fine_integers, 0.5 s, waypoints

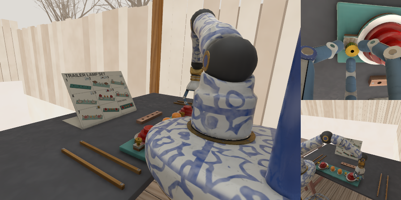R 300 -508 69, 0 11 -99, 43 90 10, 28, tips 0 -22 147, 19 11 146, -20 11 146. Base. Camera 0 419 319, 53 -82 -23, -83 -55 3
30029,-50759,6933,-6834,-30415,-1645,2820,0,-2174,14662,1894,1075,14625,-1978,1131,14616,0,0,0

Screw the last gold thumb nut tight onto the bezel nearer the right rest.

30050,-50694,6366,-37,-31359,-1620,409,0,-916,14162,392,231,13919,-376,243,13900,-2,2,0
